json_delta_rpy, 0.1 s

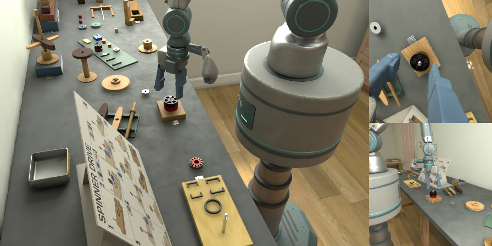R 358 -85 87, -1 0 -100, -76 65 1, 62. Base. Camera 501 797 704, -14 -76 -64, -99 17 2

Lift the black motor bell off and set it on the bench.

{"arm": {"position": {"x": -0.2, "y": 0.2, "z": -5.9}}}
